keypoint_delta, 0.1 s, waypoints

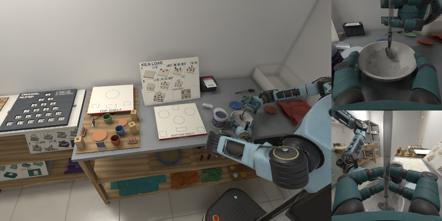R 501 779 801, -89 -1 -46, -46 1 89, 4, tips 19 -10 107, 19 10 107, -19 10 108, -19 -11 108. L 496 867 750, 22 21 95, 97 0 -23, 112, tips 18 66 131, 19 -66 131, -19 -67 131, -19 67 131. Base. Camera 918, 1 72 70, 100 -2 0

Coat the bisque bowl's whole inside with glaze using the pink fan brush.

R464495496497501505501501497t500505497i500491494m500493494r500509493 L500501500500501500500501500t499499500i500500501m500501500r500499500 B500500500
